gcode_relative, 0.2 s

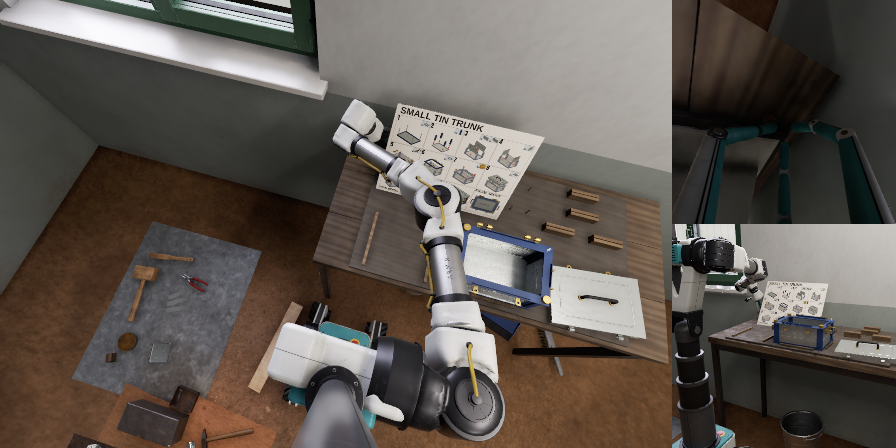R 775 66 31, 41 -23 -88, 90 -4 43, 26, tips 0 -19 199, 17 10 200, -17 10 199. Base. Camera 44 14 1054, 34 11 -93, 29 -96 0

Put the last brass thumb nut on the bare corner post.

G91 G1 X0.2 Y-0.8 Z-2.2 A0.0 B0.0 C0.0 S26.5
